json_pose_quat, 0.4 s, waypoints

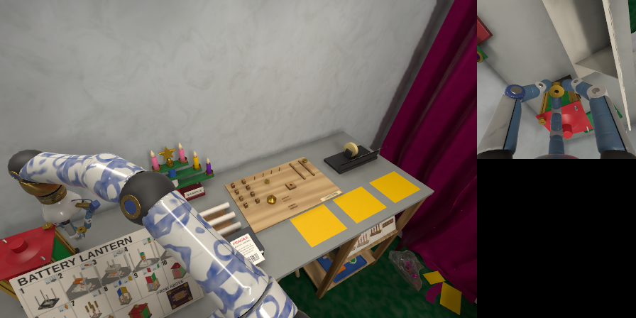R 572 352 255, 0 -1 -100, -52 85 -1, 19, tips 0 -17 146, 16 9 146, -15 8 146. Base. Camera 16 114 857, 68 -34 -65, -45 -89 0
{"arm": {"position": [0.572, 0.352, 0.255], "rotation": [0.001, 0.271, -0.962, 0.003], "gripper": 0.019, "thumb": [0.000, -0.017, 0.146], "index": [0.016, 0.009, 0.146], "middle": [-0.015, 0.008, 0.146]}, "base": [0.000, 0.000, 0.000]}

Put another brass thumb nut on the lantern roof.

{"arm": {"position": [0.573, 0.351, 0.255], "gripper": 0.004, "thumb": [0.000, -0.008, 0.142], "index": [0.006, 0.003, 0.141], "middle": [-0.005, 0.002, 0.141]}, "base": [0.000, 0.073, 0.001]}
